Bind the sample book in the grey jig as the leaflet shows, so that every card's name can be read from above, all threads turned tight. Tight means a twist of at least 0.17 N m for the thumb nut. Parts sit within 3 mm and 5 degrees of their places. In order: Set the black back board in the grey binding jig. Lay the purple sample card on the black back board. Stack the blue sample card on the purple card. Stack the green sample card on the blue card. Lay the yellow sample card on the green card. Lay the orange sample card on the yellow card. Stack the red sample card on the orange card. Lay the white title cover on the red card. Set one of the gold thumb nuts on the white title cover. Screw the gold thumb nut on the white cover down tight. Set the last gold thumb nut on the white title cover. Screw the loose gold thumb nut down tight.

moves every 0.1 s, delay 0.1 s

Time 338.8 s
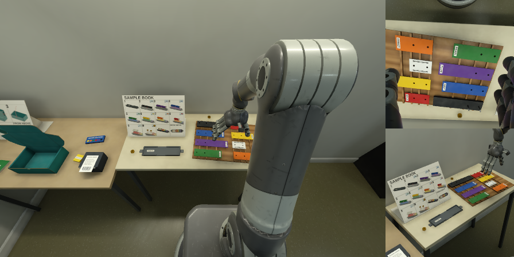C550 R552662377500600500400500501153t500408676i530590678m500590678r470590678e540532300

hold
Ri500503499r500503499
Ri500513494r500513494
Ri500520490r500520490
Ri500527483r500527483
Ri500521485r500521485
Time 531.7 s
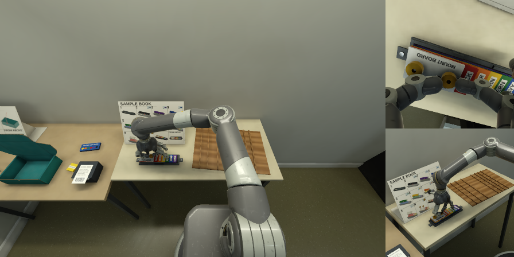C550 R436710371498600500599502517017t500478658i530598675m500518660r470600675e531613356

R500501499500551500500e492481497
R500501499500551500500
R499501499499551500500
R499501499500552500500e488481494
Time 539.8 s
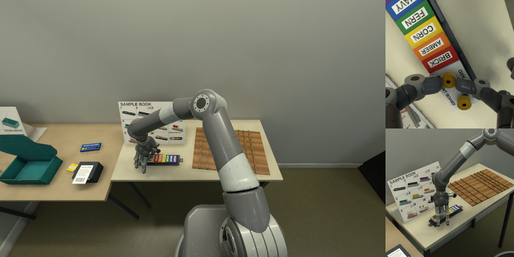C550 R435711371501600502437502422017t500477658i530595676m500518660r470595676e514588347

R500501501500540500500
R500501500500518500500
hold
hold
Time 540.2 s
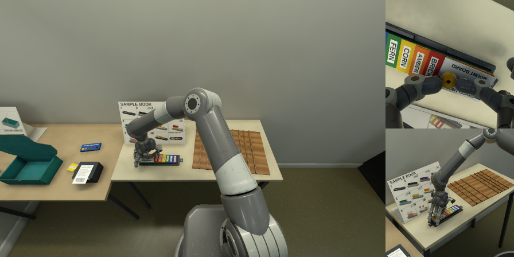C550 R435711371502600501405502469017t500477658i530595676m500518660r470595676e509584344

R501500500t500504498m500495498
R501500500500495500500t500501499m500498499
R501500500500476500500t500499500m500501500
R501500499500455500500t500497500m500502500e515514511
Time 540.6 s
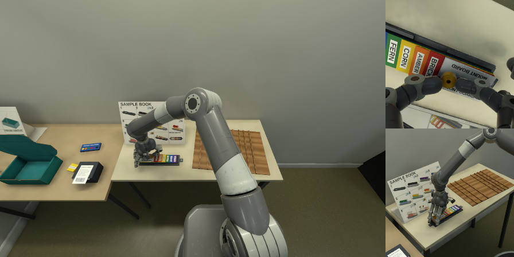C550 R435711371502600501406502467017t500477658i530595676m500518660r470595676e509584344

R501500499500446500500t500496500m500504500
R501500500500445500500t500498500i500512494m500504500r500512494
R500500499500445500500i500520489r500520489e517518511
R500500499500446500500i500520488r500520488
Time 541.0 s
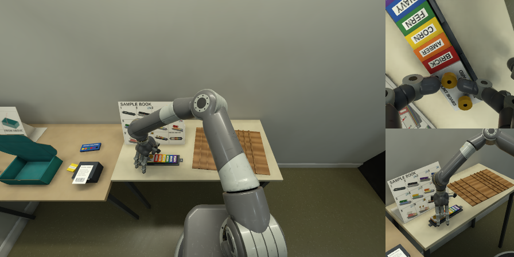C550 R435711371501600502454502411023t500475658i530598675m500521660r470598675e516590348

R501500500500447500500i500516489r500516489e516519509
R501500501500448500500t500501500i500511491r500511491e516522509
R501500501500448500500r500507494
R501500501501448500500i500503497r500503497e514522507
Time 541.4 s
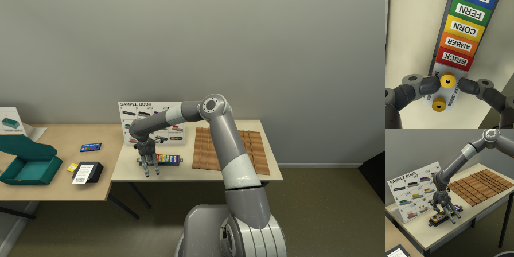C550 R436711371499600502534502406024t500475658i530622660m500522660r470621660e523599353

R500500500501448500500i500505496r500505496
R500500500500449500500
R500500500500450500500r500503497e511523504
R500501501500450500500i500501499
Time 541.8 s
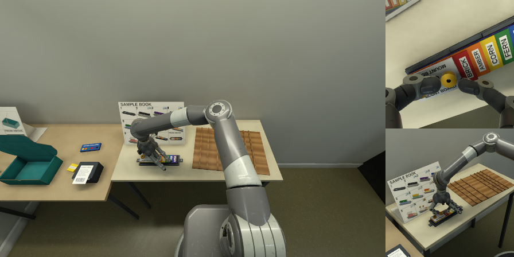C550 R436711371498600501591502459024t500475658i530624658m500522660r470624658e528608355

R500501501500450500500
R500500501500451500500e505521502
R500500500500451500500
R500501500500450500500e504520501
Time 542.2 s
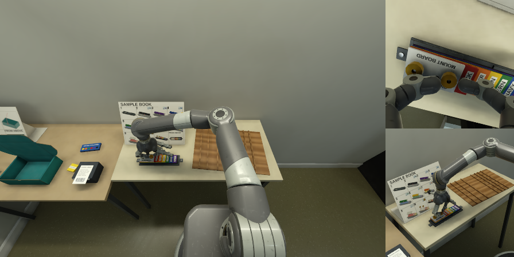C550 R436712371498600500594502534024t500475658i530625657m500522660r470625657e532619356

R500501500500450500500
R499499500500450500500e502520499
R499498501500449500500
R500501500500448500500e498518499
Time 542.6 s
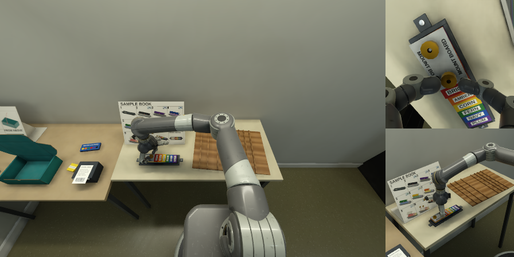C550 R436712372499600498543502590024t500475658i530625657m500522660r470625657e533626356

R499501499500448500500
R499500499500448500500e498518498
R500499500500450500500
R500501499500467499500e497511498
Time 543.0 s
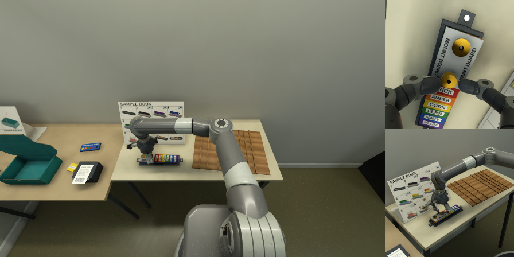C550 R435711372500600498465502594024t500475658i530625657m500522660r470625657e532633355

R500500500501487500500
R500500500
hold
Rt500502500m500497500
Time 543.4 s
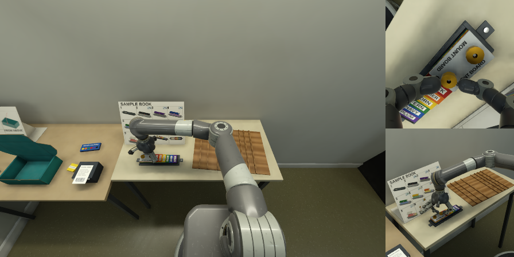C550 R435711372501600499438501579024t500475658i530625657m500522660r470625657e532637355

Rt500505500m500495500
Rm500495500
Rt500504500m500495500
Rt500499500m500495500
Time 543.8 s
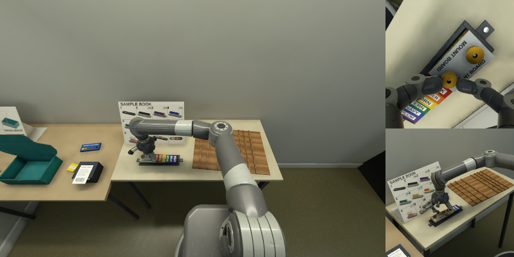C550 R435711371501600499439501579017t500479658i530625657m500518660r470625657e532637355

Rt500500499i500499500m500498499r500499501
Rt500502498i500496503m500495497r500495504
Ri500493506m500496497r500493506
R500500500500502500500t500504498i500494505m500494497r500492506
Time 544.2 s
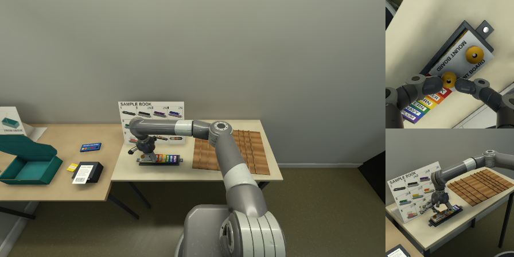C550 R435711372501600499439501579016t500478658i530622659m500517660r470622659e532636355

R500500500500518500500i500492506m500493497r500492506
R501501500500539500500t500505498i500492506r500492506e499488502
R501501500500550500500i500492505m500492496r500492505
R501502500500552500500i500492505r500492505e501484502
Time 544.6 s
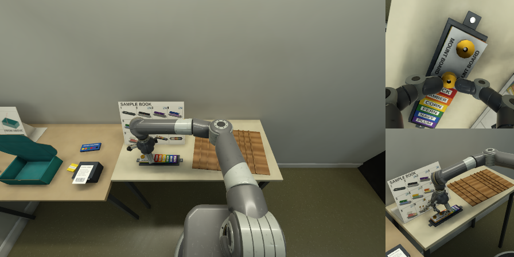C550 R435711372500600498474502597016t500479658i530613666m500517660r470612667e532634355

R501502500500552500500i500492505r500492505e503487501
R501501500499552500500i500492505r500492505
R501501499500551500500i500492505r500492505e500482501
R501501499500550500500i500492504r500493504
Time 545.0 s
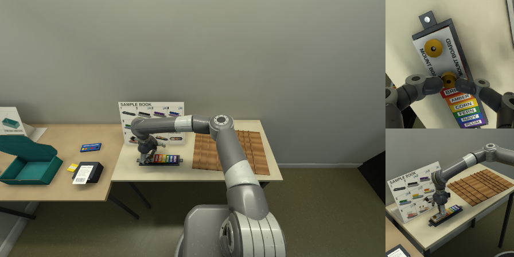C550 R436712372499600498551502586016t500478658i530603673m500517660r470602673e532626356

R501501499500550500500e500484500
R501501499500550500500
R501501499500550500500i500498501
R501501499500549500500e496479498
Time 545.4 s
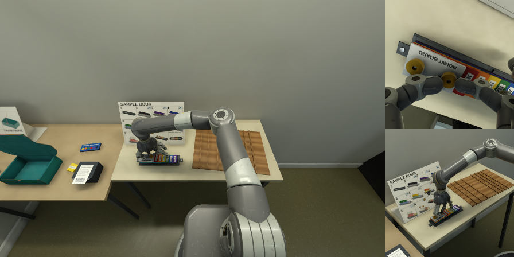C550 R436711371498600500597502526016t500478658i530596676m500517660r470597676e532618356

R500501499500549500500
R500501499500550500500e492481497
R500501499500550500500
R500501499500550500500e490481496
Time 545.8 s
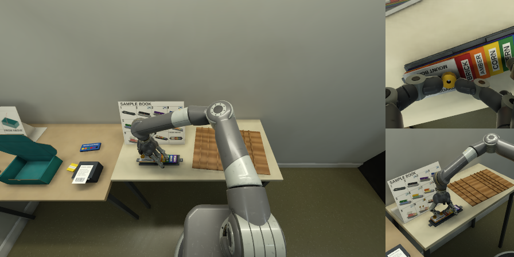C550 R436711371498600502588503452016t500478658i530595676m500517660r470597676e529608355

R500501499500551500500
R500501499499552500500e486481494
R499501499499552500500
R499501500500552500500e484482492
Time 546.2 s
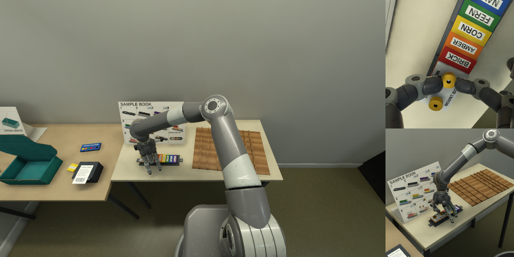C550 R436711371499600502527502404016t500478658i530595676m500517660r470597676e524599353

R499501500500553500500
R500501500500554500500e484483491
R500501500499555500500
R500501500499555500500
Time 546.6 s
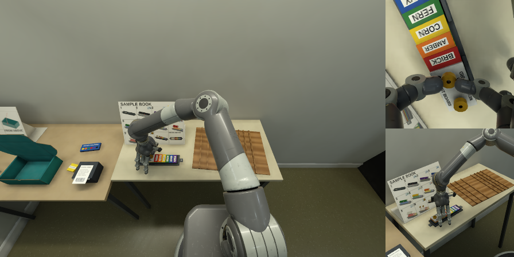C550 R435712371501600502448502415016t500478658i530595676m500517660r470597676e517591349

R500501501500555500500e483486489
R500501501500542500500
R500500500500519500500
R500501500500504500500
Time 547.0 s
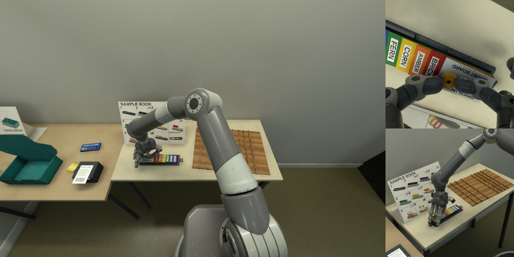C550 R435711371502600501405502468016t500478658i530595676m500517660r470597676e510585345

hold
hold
R500500500t500503499m500496499
R500499500500496500500t500501500m500499500
R501500500500476500500t500498500m500502500
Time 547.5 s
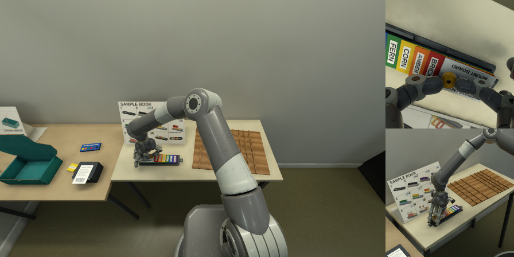C550 R435711371502600501405502468016t500478658i530595676m500517660r470597676e509584344

R501500499500455500500t500497500m500503500
R501500499500447500500t500496500m500504500e518516512
R500500500500445500500
R501500500500445500500t500499500i500513493m500502500r500513493
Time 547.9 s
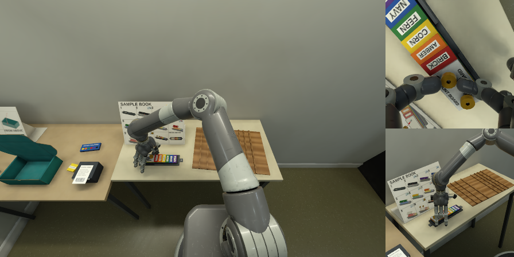C550 R435711371501600502445502417022t500475658i530595676m500521660r470597676e514589348

R501500499500446500500i500517491r500517490e518519510
R501500499500447500500i500517490m500501500r500516490
R501500500500448500500i500515489r500512491e516520508
R500500501500448500500i500512491r500511491
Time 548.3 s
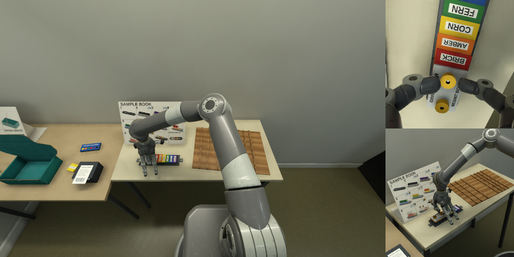C550 R436711371500600502524502403024t500475658i530613667m500522660r470614666e522597352

R500500501500448500500i500509492r500509493e514523507
R500500501500449501500i500505496r500506495
R501501501500450501500
R501501500500451500500i500502499e510520503
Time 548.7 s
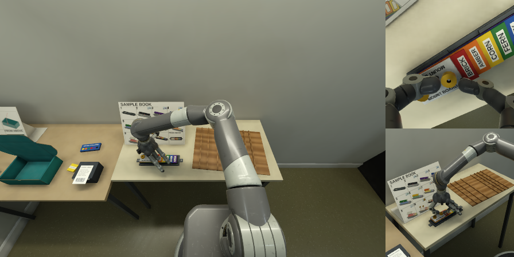C550 R436712371498600501586502450024t500475658i530624658m500522660r470624658e528607355

R500500500500451500500
R500500500500451500500e508520502
R500499501500451500500
R500500500500450500500e504522502
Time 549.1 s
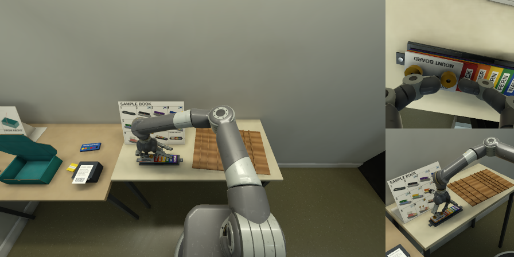C550 R436711371498600499597502523024t500475658i530624658m500522660r470624657e531614356

R499500500500450500500
R499501500500451500500e501520500
R499501500500450500500
R500500501500449500500e501519498
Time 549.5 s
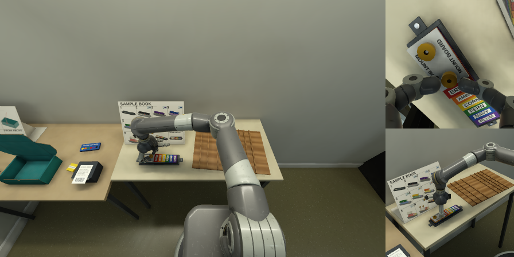C550 R436710371499600498554502584024t500475658i530623658m500522660r470624657e532622356

R499499501500448500500
R500501499500448500500e498518498
R499501499500448500500
R499500500500449500500e499519497
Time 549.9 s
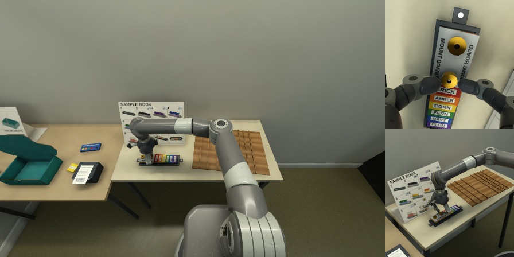C550 R436712371501600498477502597024t500475658i530623658m500522660r470624657e532632356

R500499500501464500500
R500500499501485500500
R500500500
hold
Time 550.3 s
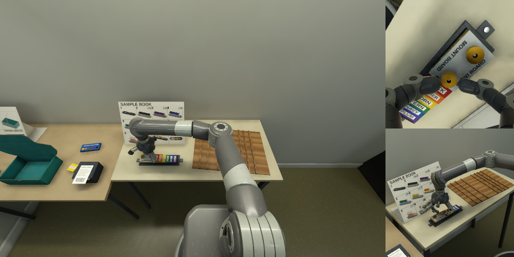C550 R435711372501600499438502579024t500475658i530623658m500522660r470624657e532637355

Rt500502500m500498500
Rt500505500m500495500
Rt500505500m500495500
Rt500504500m500495500
Rt500499499m500499499
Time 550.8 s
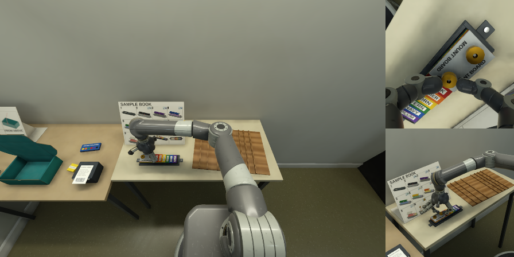C550 R435712371501600499439502579018t500478658i530623658m500519660r470624657e532637355

Rt500501498i500500499m500496497r500499501
Rt500503497i500497503m500493496r500495504
Rt500504498i500493506m500493497r500493506
R500500500500501500500i500492506r500492506
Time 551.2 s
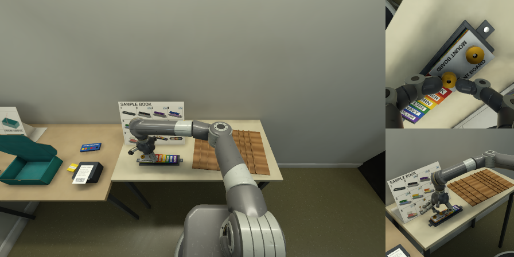C550 R435712372501600499439502579017t500478658i530621661m500518660r470623659e532637355

R500500500500516500500t500505498i500491507m500492497r500492506
R501500500500537500500i500493505r500492506e502488502
R501501500500548500500i500494504r500492505
R501501500500551500500r500492505e502484502
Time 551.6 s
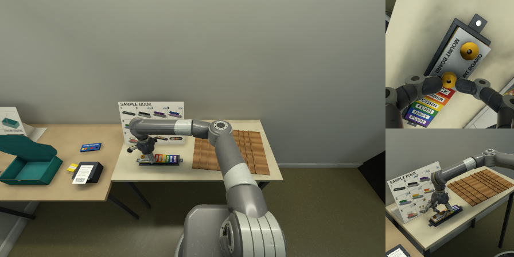C550 R435712372501600499462502593017t500478658i530611668m500518660r470613666e532634355

R501501500500551501500i500496502r500492505
R501501500500551501500i500496502r500492505e504486501
R501501499500551500500i500495503r500493504
R501501499499551500500i500495503e499483501
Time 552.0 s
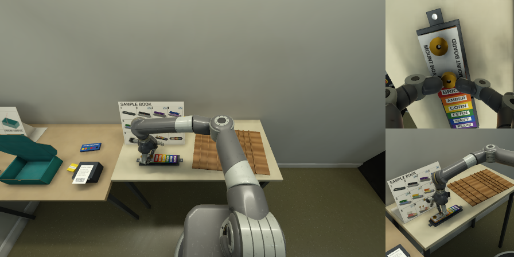C550 R436712372499600499539502592017t500478658i530605672m500518660r470603673e532628356

R501501499500551500500
R501501499500551500500r500498501e498482500
R501501499500551500500
R501501499500551500500e494482499
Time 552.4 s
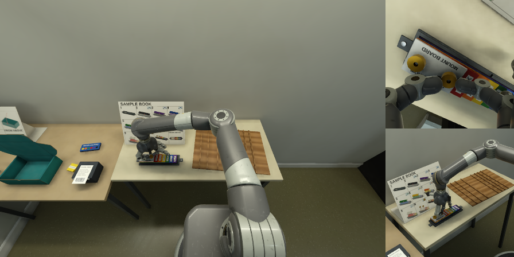C550 R436712371498600500593502538017t500478658i530601674m500518660r470599675e532619356

R500501499500551500500
R500501499500551500500
R500501499500551500500e491479496
R500501499500551500500
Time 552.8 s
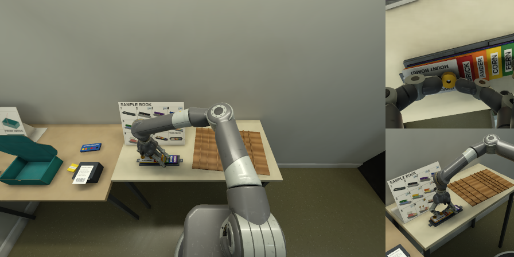C550 R436712371498600501592502461017t500478658i530601674m500518660r470598675e529609355

R500500500500549500500e490481495
R500500501500531500500
R500500501500511500500
hold
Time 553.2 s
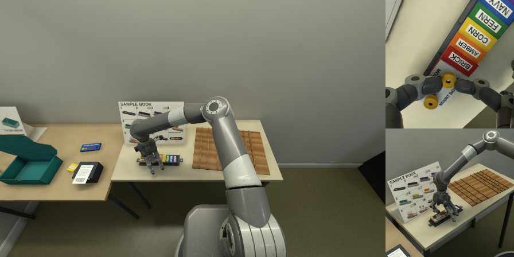C550 R436712371499600502549503413016t500478658i530601674m500517660r470598675e525602354

hold
hold
R501500500500502500500t500509495i500501499m500488494r500501499
R501501500500510500500t500514492m500481489
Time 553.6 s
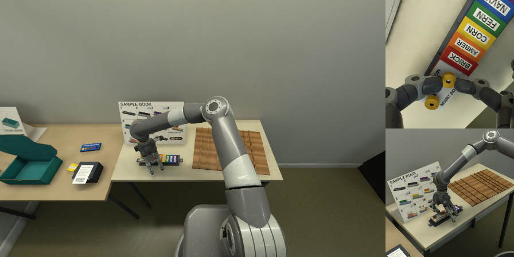C550 R436712371499600502547503412016t500478658i530600674m500517660r470598675e525601353

R500502500500520500500t500515491i500500499m500479487r500500499
R500502500500535500500t500516491i500497501m500477487r500498501e491490496
R500502500500547500500i500496502r500497501
R500502500499553500500i500495502
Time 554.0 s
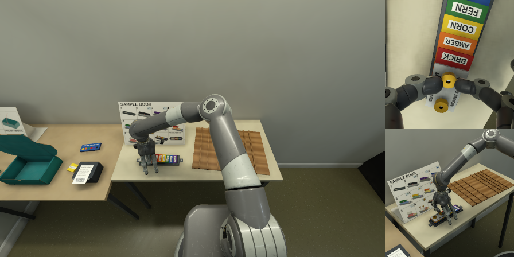C550 R435712371500600503509503400016t500478658i530599674m500517660r470597675e522598352

R500502500499555500500e484483491
R501502500500555500500
R501502500500555500500
R500502501500551500500e485488491
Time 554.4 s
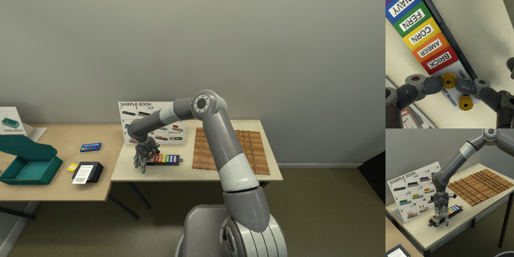C550 R435712371501600502434502425017t500478658i530595676m500518660r470595676e515590348

R500502501500544500500
R500502501500527500500
R501502501500510500500
R501502500
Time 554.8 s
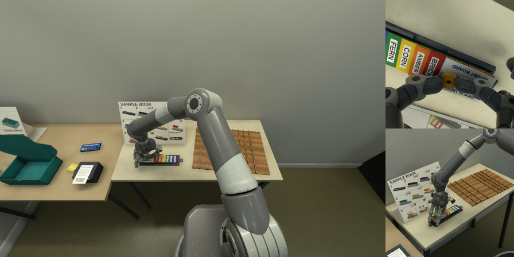C550 R435712371502600501405502468016t500478658i530595676m500517660r470595676e510585345

hold
R500500500
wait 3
Rt500514492m500479488
Rt500507496m500490495
Rt500499500m500500501
Rt500498500m500502500
Rt500497500m500503500
Rt500495500m500505500
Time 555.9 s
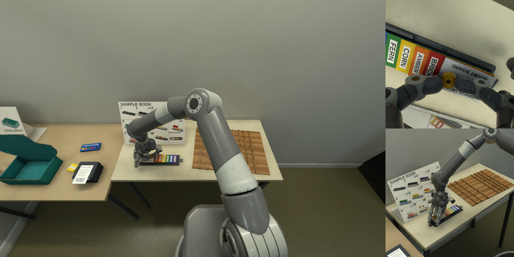C550 R435712371502600501405502468016t500478658i530595676m500517660r470595676e510585345

Rt500491500i500511494m500510500r500511495
Rt500488500i500520489m500513500r500520489
Rt500491500r500520488
Ri500514491r500516489
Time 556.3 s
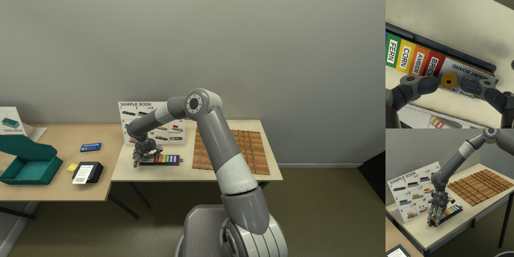C550 R435712371502600501405502468034t500470658i530605671m500527660r470605671e510585345

Ri500512491r500511491
R501496500t500499500r500507494
R501490500i500506495
R501480498r500502498
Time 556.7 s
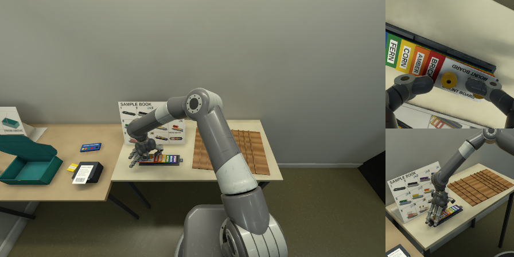C550 R435711371502600501405502468045t500465658i530622660m500533661r470622659e510584344

R500470496
R500462493r500501499
R500458490
R501461489e509477490
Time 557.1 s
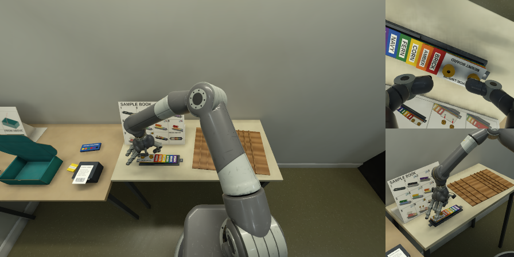C550 R435699369501600502405502468045t500464658i530624658m500533661r470624657e512576341

R500467488
R500476490
R500484493
R500492496
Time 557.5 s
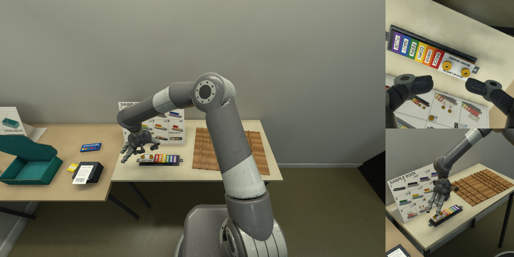C550 R435685365501600502405502468045t500464658i530624657m500533661r470624657e516567336

hold
hold
hold
hold
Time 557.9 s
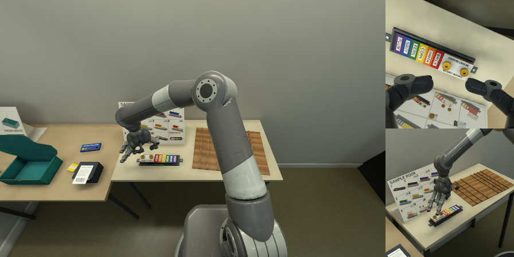C550 R435683364502600501405502468045t500464658i530624657m500533661r470624657e516565336

hold
hold
hold
hold
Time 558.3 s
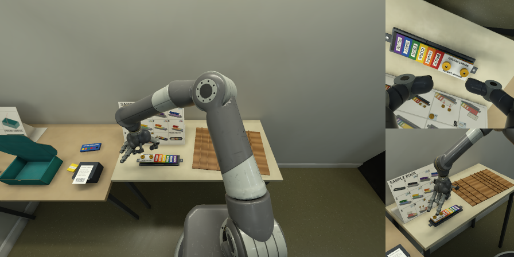C550 R435683364502600501405502468045t500464658i530624657m500533661r470624657e516565336

hold
hold
hold
hold
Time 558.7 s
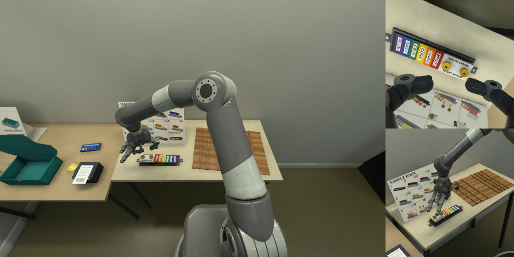C550 R435683364502600501405502468045t500464658i530624657m500533661r470624657e516565336

done
